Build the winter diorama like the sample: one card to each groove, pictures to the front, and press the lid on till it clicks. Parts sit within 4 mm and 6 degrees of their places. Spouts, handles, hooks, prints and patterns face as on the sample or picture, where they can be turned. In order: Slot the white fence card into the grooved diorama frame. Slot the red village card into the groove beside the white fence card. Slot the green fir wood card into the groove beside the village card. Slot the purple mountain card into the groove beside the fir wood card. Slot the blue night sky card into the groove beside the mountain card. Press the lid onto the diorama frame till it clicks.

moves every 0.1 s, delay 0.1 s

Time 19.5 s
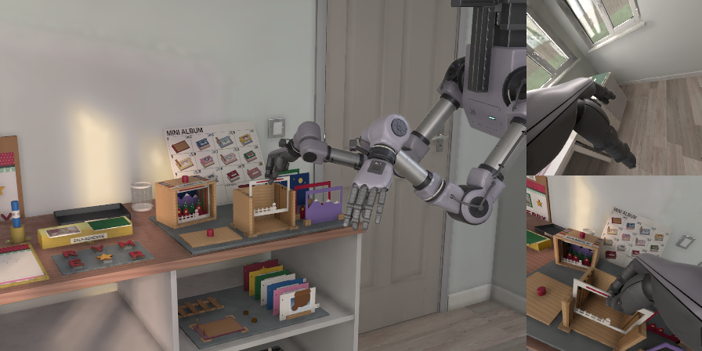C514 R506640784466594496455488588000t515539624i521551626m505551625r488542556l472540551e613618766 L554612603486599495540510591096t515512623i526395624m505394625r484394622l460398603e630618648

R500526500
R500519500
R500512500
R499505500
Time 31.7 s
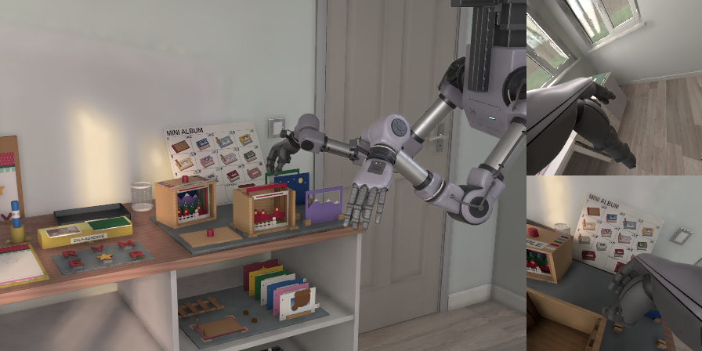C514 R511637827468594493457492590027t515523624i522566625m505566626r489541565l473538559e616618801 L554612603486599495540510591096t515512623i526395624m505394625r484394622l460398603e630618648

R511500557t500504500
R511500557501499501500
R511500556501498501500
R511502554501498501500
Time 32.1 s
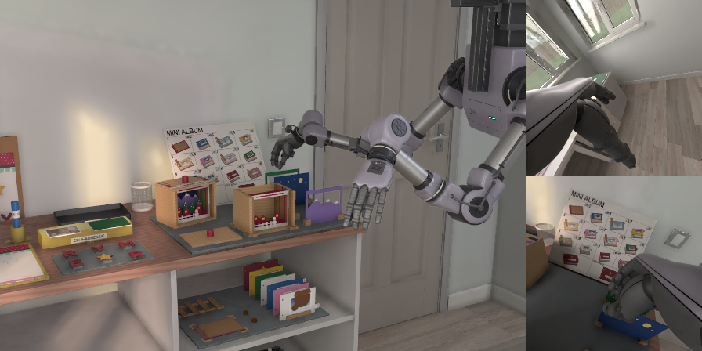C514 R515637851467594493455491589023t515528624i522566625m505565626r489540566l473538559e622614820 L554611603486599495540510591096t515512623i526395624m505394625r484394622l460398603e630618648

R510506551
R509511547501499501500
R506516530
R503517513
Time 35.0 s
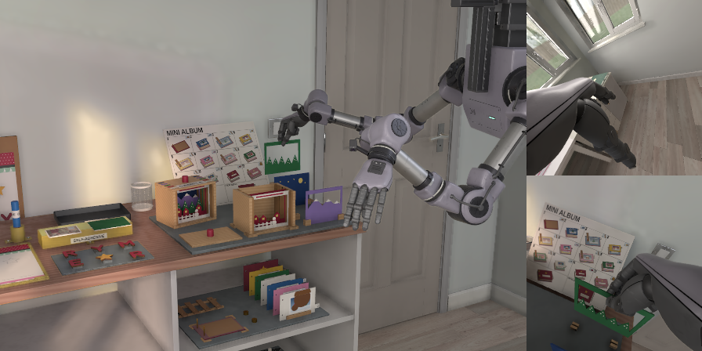C514 R519617871466594493453489588000t515538624i521552625m505550625r489540559l473538554e623602837 L554612603486599495540510591096t515512623i526395624m505394625r484394622l460398603e630618648

R492474462499500501500
R490482452499500502500r500501499l500501498
R489492445498500502500
R488497444498500502500
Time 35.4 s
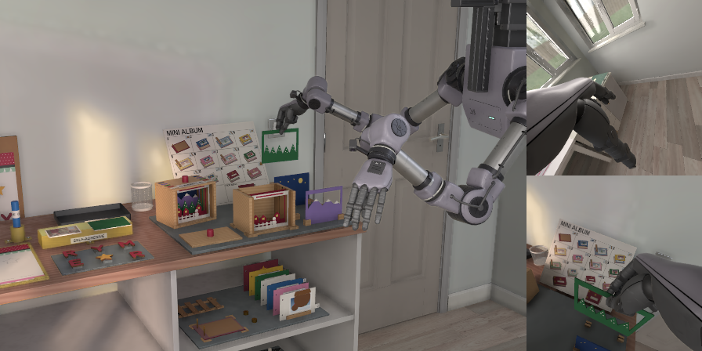C514 R516607854464593492454489588000t515538624i521552625m505550625r488542557l472539552e616606825 L554612603486599495540510591096t515512623i526395624m505394625r484394622l460398603e630618648

R488500445499500502500
R488501444499500502500
R489501445
R489501445499499502500
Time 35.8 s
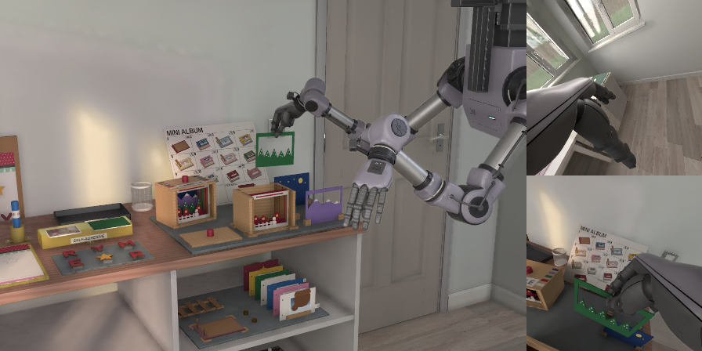C514 R511607831461592491454490588000t515538624i521552625m505550625r488542557l472539551e608611804 L554611603486599495540511591096t515512623i526395624m505394625r484394622l460398603e630618648

R488501444499499502500
R488501445499500502500
R489501448499500502500
R490502451
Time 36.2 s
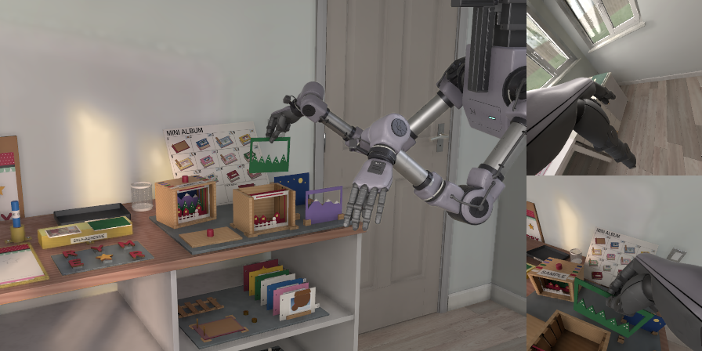C514 R506607808459591490454489588000t515538624i521552625m505550625r488542557l472539551e604612783 L554611603486599495540511591096t515512623i526395624m505394625r484394622l460398603e630618648

R493506465499500501500
R496508479
R498506491
hold
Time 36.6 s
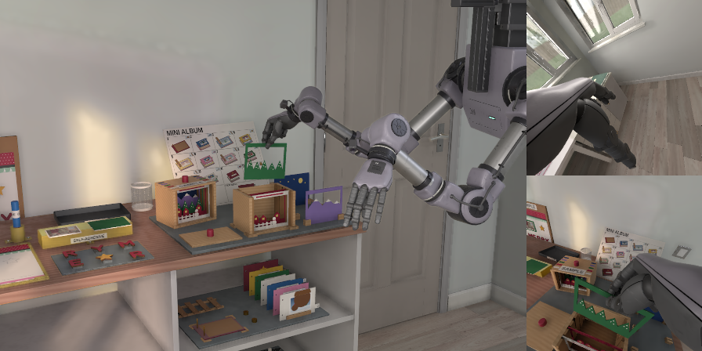C514 R503609795458590489454489588000t515538624i521552625m505550625r488542557l472539551e604612774 L554612603486599495540510591096t515512623i526395624m505394625r484394622l460398603e630618648

hold
hold
R500501500
hold
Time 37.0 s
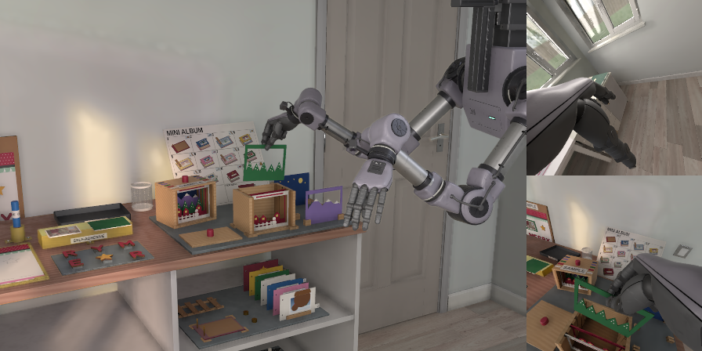C514 R503609795458590489454489588000t515538624i521552625m505550625r488542557l472539551e604612774 L554612603486599495540510591096t515512623i526395624m505394625r484394622l460398603e630618648

hold
hold
R500506500501497501500
R501512500501494502500
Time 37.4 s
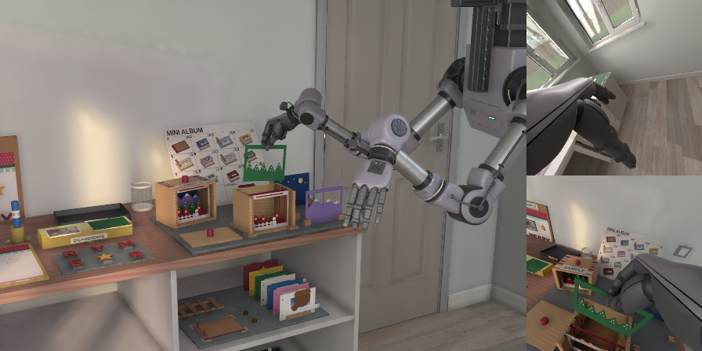C514 R503610794457590488453489588000t515538624i521552625m505550625r488542557l472539551e605613774 L554611603486599495540510591096t515512623i526395624m505394625r484394622l460398603e630618648

R501515500501495502500
R501513500
R500511500
R500509500
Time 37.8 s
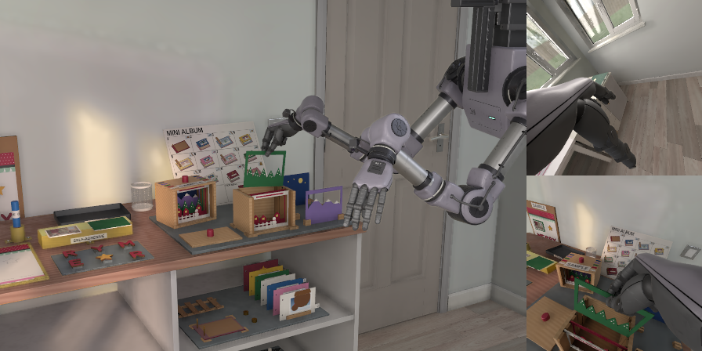C514 R503616794456589487449487585000t515538624i521552625m505550625r488542557l472539551e609616776 L554611603486599495540510591096t515512623i526395624m505394625r484394622l460398603e630618648

R501505501
R502503501
R502502501500500499500
R502502501501500498500
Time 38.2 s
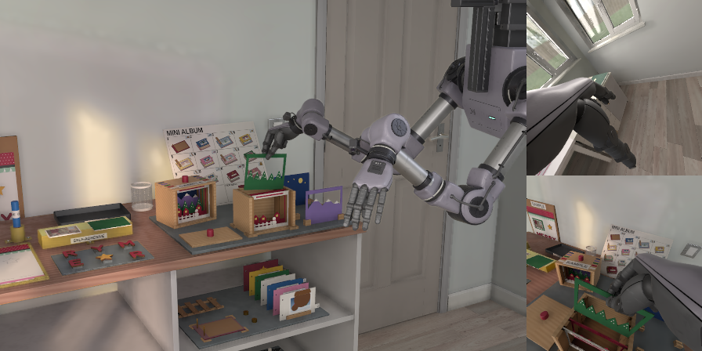C514 R504617795457589487449488585000t515538624i521552625m505550625r488542557l472539551e609617776 L554612603486599495540510591096t515512623i526395624m505394625r484394622l460398603e630618648

R499502500501500498500
R497503498502500497500
R496504497502500496500
R496504497502500496500
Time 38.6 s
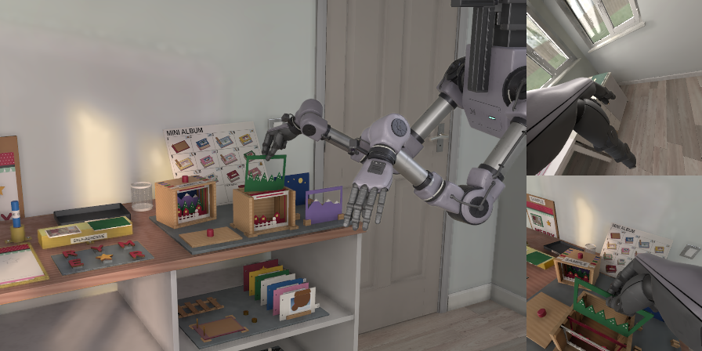C514 R503619794461591489449488585000t515538624i521552625m505550625r488542557l472539551e608615775 L554612603486599495540510591096t515512623i526395624m505394625r484394622l460398603e630618648

R496505498502500497500
R496507499502500498500
R496509499501500498500
R497508498
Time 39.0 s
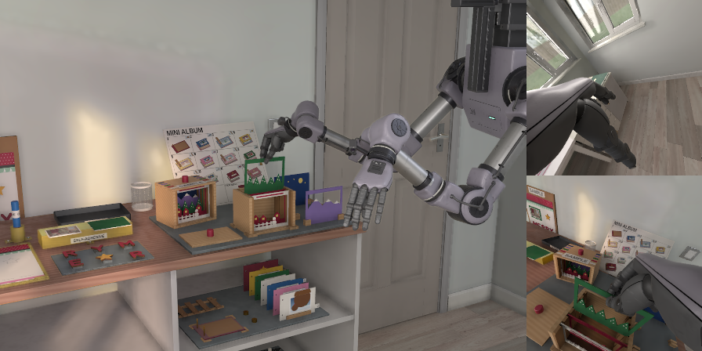C514 R502622794464593492448488585000t515538624i521552625m505550625r488542557l472539551e606614774 L554612603486599495540510591096t515512623i526395624m505394625r484394622l460398603e630618648

R498505499
hold
hold
hold
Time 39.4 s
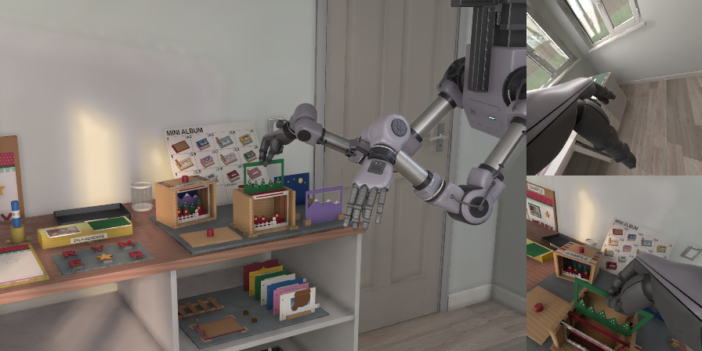C514 R501623794464593492448488585000t515538624i521552625m505550625r488542557l472539551e606614774 L554612603486599495540510591096t515512623i526395624m505394625r484394622l460398603e630618648

R500508500
R500517500
R500526500
R500531500
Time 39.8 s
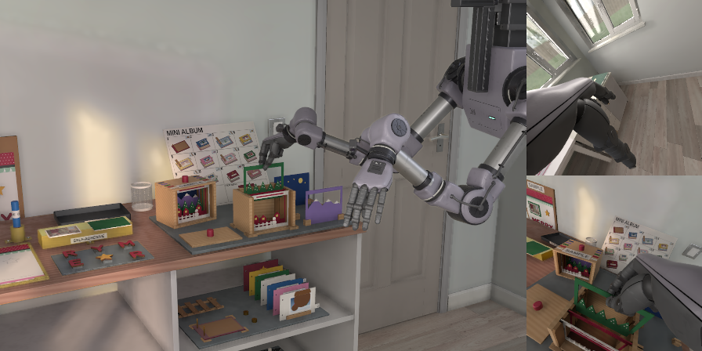C514 R501629794464593492448488585000t515538624i521552625m505550625r488542557l472539551e608615774 L554612603486599495540510591096t515512623i526395624m505394625r484394622l460398603e630618648

R500534500
R500534500500500499500
R500530500
R499525500
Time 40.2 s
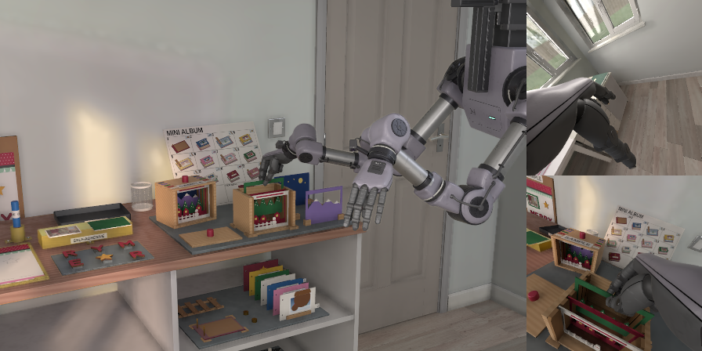C514 R501643793466593492448488585000t515538624i521552625m505550625r488542557l472539551e611618774 L554612603486599495540510591096t515512623i526395624m505394625r484394622l460398603e630618648

R500519500
R500513500
hold
R500502500
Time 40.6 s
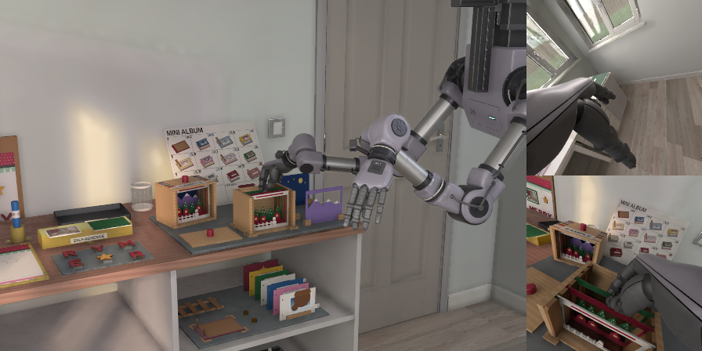C514 R501649793465593492448488585000t515538624i521552625m505550625r488542557l472539551e612618775 L554612603486599495540510591096t515512623i526395624m505394625r484394622l460398603e630618648

hold
hold
Rt501505499i500497499m500498499
R500497500t500499500i500499500m500499500
